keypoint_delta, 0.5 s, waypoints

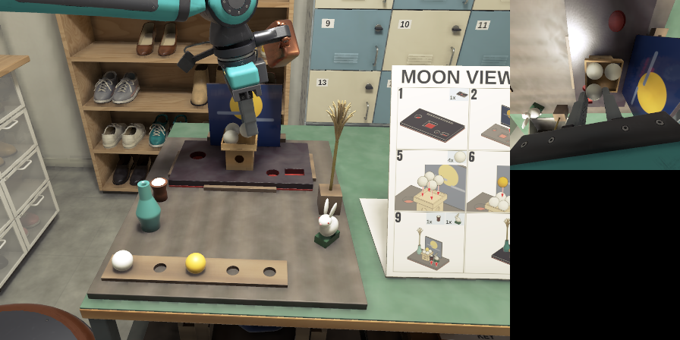R -9 313 660, 17 99 3, -21 0 98, 28. Camera 433, 0 53 85, 100 0 0

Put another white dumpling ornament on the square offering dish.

R500512500498499506500499496
